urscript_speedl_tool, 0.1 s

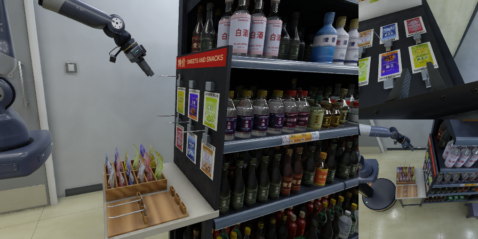R -132 -8 869, 58 76 29, -45 0 90, 34. Camera 1203, 1 22 98, 100 -3 0

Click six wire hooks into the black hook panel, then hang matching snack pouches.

speedl(in_tool([0.151, -0.127, 0.077, 0.04, -0.02, 0.04]), a=5)
rq_move(176)
